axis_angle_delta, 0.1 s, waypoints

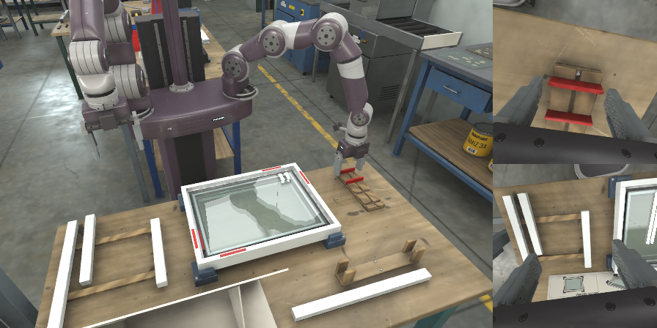R 333 -244 310, 0 0 -100, 0 100 0, 94. L 371 480 39, 0 0 -100, 9 100 0, 82. Base. Camera 1036 -189 741, -73 30 -61, 39 92 -1

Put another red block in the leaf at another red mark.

right position: 0.0 0.0 0.0; rotation: 0.59 -0.81 -0.02 0.1
left position: 0.0 0.1 -0.2; rotation: 0.18 -0.28 -0.94 0.9
base: 0.0 -0.1 0.0
